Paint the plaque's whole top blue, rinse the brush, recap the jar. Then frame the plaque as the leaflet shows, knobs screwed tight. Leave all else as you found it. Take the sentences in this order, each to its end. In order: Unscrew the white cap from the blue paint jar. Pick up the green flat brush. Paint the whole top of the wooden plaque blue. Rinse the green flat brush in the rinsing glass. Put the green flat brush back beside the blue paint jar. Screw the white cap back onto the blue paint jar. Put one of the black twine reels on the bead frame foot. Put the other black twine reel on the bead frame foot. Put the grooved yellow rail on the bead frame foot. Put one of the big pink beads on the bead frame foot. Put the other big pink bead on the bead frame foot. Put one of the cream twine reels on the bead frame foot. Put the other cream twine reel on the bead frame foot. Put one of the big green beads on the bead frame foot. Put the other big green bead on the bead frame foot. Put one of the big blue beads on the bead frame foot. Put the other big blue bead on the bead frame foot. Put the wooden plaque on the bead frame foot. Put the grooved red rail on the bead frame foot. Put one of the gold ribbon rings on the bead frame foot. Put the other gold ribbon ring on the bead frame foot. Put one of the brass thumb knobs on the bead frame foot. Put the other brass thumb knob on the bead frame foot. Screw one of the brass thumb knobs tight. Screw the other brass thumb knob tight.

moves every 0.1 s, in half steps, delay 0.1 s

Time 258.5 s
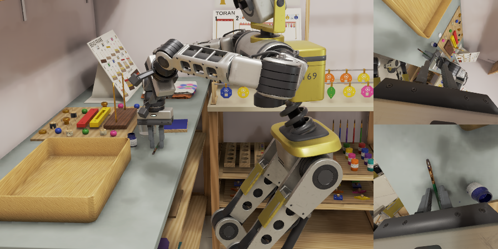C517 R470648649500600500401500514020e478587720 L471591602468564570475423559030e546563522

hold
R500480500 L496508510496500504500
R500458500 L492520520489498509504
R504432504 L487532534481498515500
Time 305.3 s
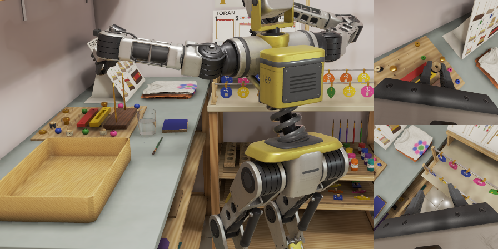C517 R563592773460581543574500568060e653571748 L417601744460573555581500559020e441560642

L563494512
L541500509500502500500
L521502504
hold
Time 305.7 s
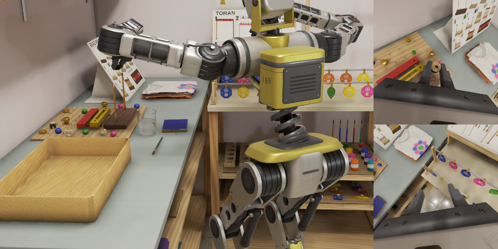C517 R563592773460581543574500568060e653571748 L429599746460573556582500558020e442558644

L501500501
hold
L501500499
L508500486
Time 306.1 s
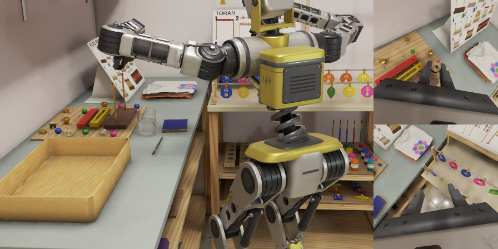C517 R563592773460581543574500568060e653571748 L430599747461573556582500558020e442558644

L516500474
L516506474
L512512481
L507520490
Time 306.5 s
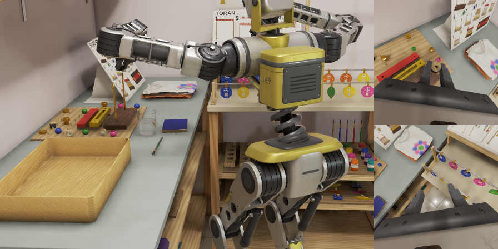C517 R563592773460581543574500568060e653571748 L433600742460573556582500557020e441559640

L501528496
L500542500
L500556500
L500566500e497512506
